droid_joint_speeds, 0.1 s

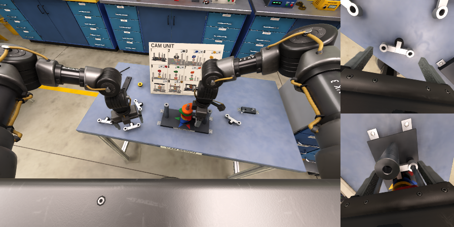R joints 91 17 -120 100 -61 -3 92, 487 -149 916, 0 0 -100, -98 18 0, 93. L joints 86 29 -115 110 -66 -12 8, 449 212 905, 0 0 -100, 33 -94 0, 110. Torso joints 839. Base. Head 0 57. Camera 120 0 1521, 54 0 -84, 0 -100 0

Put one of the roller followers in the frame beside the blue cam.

[0.00, 0.00, 0.00, 0.00, 0.00, 0.00, 0.00, 0.27, -0.21, -0.02, -0.05, -0.21, 0.13, -0.13, -0.18, 0.00, 0.000, 0.000, 0.000, 0.00, 0.00, 0.00]
